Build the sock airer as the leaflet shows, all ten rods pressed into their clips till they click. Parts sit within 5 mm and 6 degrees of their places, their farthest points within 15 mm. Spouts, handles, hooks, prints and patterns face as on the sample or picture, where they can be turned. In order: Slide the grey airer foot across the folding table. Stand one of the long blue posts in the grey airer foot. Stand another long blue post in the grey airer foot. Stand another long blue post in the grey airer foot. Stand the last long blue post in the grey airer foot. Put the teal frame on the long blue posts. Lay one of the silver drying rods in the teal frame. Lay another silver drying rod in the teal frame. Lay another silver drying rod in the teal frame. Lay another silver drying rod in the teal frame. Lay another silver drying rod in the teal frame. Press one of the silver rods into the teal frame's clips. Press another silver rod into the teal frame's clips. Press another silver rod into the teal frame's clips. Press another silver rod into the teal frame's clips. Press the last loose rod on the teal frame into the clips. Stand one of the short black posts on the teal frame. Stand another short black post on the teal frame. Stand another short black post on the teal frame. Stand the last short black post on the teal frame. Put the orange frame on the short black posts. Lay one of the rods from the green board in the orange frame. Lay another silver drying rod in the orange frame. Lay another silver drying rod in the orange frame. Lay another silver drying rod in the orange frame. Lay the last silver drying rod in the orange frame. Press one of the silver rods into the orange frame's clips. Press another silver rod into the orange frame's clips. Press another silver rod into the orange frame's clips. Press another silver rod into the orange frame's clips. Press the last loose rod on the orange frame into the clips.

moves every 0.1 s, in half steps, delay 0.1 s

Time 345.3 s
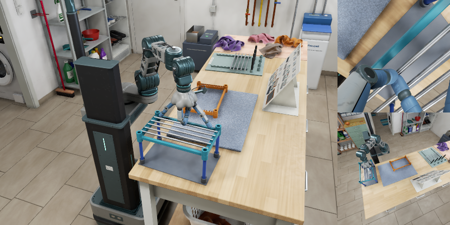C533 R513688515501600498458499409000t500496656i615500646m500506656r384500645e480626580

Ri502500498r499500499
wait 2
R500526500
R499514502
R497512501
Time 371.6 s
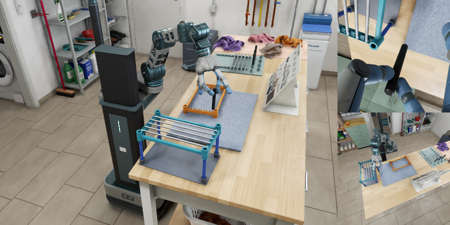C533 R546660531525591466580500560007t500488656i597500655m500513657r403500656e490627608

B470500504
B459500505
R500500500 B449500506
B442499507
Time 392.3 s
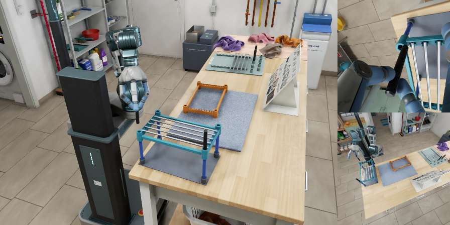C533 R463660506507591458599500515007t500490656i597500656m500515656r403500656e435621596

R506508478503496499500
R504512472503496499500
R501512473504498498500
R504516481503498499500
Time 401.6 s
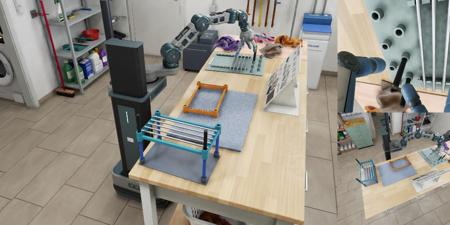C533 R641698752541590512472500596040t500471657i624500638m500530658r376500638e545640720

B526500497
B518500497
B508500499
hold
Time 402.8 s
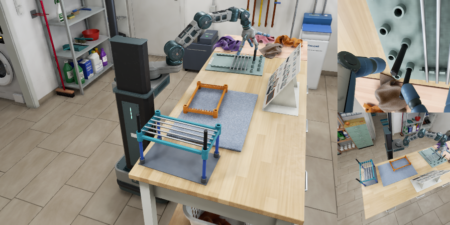C533 R643698759541590512471500596040t500471657i624500638m500530658r376500638e548638727

hold
hold
R500500500
hold
R503508502t500504500m500494500
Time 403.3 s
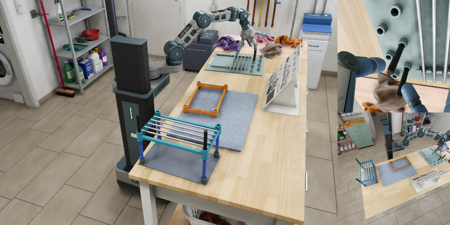C533 R642698759541590512472500596040t500471657i624500638m500530658r376500638e547638727

R513522505
R518534508t500504500m500494500
R521538507t500504500m500494499
R516536504t500504500m500494500
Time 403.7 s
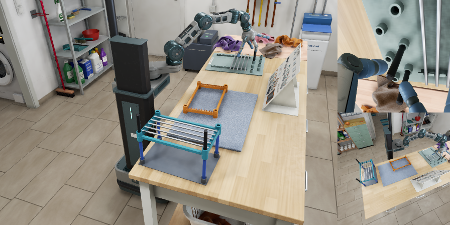C533 R645704760541591512471500596029t500476657i624500638m500523658r376500638e551642729

R511532501t500504500m500495500
R505524503t500505500m500495500
Rt500505500m500495500
Rt500505500m500495500
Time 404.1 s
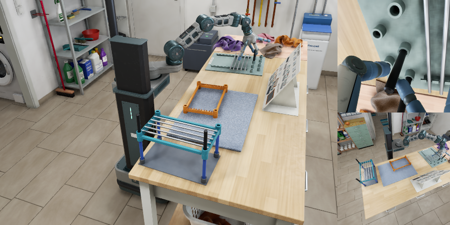C533 R647709761541590512471500596016t500482657i624500638m500517658r376500638e552644729

Rt500505500m500495500
Rt500505500m500495500
Rt500505498m500492496
Rt500515491i497500502m500475484r503500502
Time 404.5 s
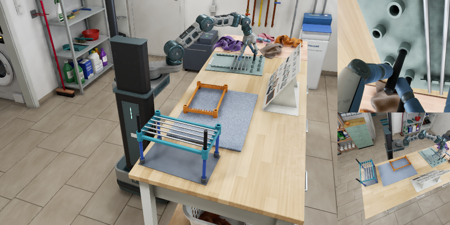C533 R647709761541590512471500596010t500485658i624500638m500514659r376500638e552644729

Rt500524483i494500505m500463470r506500505
Rt500526481i493500506m500460467r507500506
R500496500t500526482i493500505r507500505
R500482500i493500505r507500505
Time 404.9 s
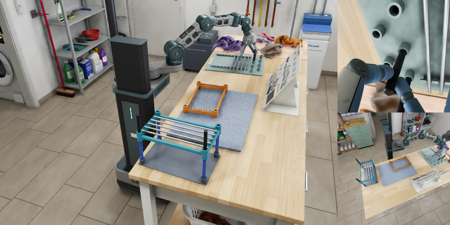C533 R647709761541590512471500596007t500487656i617500644m500512657r383500644e552644729

R499466497i493500505r507500505
R498454492500502500500i493500505r507500505
R494450483500504500500i493500505r507500505
R484456459502508501500i493500504r507500504
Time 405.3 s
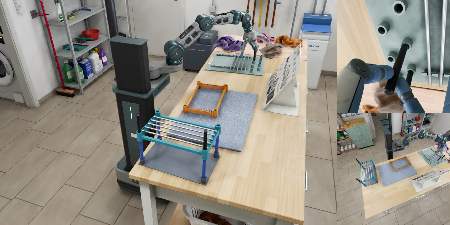C533 R646700759541590512473500596007t500487656i608500650m500512657r392500650e551642729

R473464434502512501500i493500504r507500504
R465472411502516501500
R459478403502516501500i494500503r506500503
R458480400502518501500
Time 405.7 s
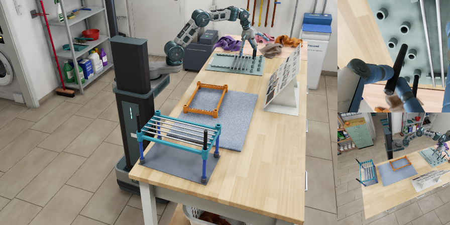C533 R639694742542590509483498598007t500487656i601500654m500512657r399500654e542631719

R459480398501518503500
R459480398501518503500e454468444
R459482398501518503500
R458480396502518501500
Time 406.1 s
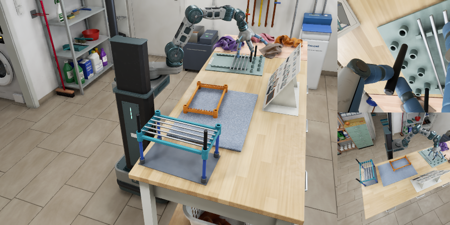C533 R630690721543590505496497600007t500487656i599500655m500512657r401500655e531623708

R458480400499518502500
R458482400499518502500
R459482398499518502500
R460480397500518500500
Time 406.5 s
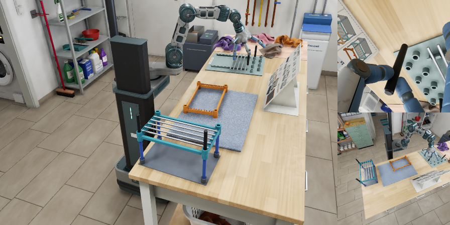C533 R620686700543590499509497600007t500487656i599500655m500512657r401500655e521619700

R459480398499518502500
R460482401499518502500
R461482399499518502500
R459480398499518502500
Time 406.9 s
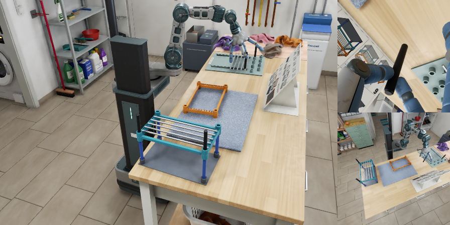C533 R611682679542591493522497597007t500487656i599500655m500512657r401500655e512617694

R459480398499520502500
R459482398497520501500t500525484i499500500m500460467r501500501
R461482399497518501500e477498468
R459480398499518502500
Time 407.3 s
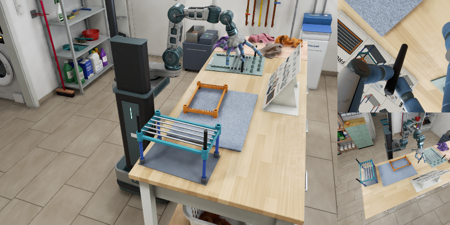C533 R602678657540591487535498594007t500487656i598500656m500512657r402500656e507617688

R459480398500518500500
R461480399497518501500
R461480399497520501500r499500499
R459482398499520502500
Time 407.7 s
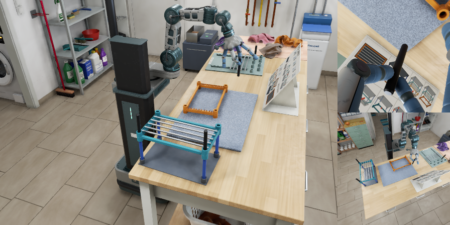C533 R592674636538591481548499588007t500487656i597500655m500512657r402500656e504617682

R459482398499518502500
R459480398497518501500r501500500
R461480399498518499500
R461480399498518499500
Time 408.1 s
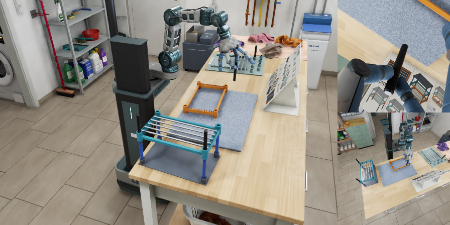C533 R583670615534591475559500581007t500487656i597500655m500512657r402500656e504617675

R459482398500520500500
R459482398499520502500
R459482398499518502500
R461480399498518499500
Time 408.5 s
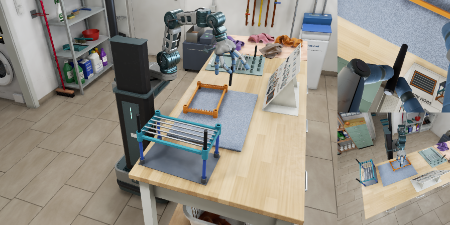C533 R574666593530591471569500572007t500487656i597500655m500512657r403500656e505619664

R459480398498518499500
R461482402500518500500
R464484406500516500500
R470486423498514499500
